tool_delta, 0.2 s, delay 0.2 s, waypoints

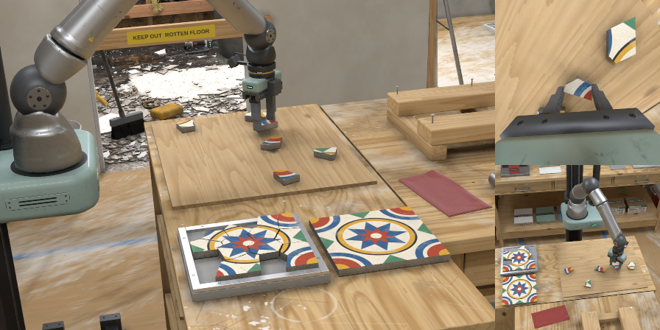R 7 682 1937, 0 100 0, 55 0 83, 52. Base. Camera 723, -2 38 92, 100 5 0

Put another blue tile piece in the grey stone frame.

R465419479500500554489 B500499500
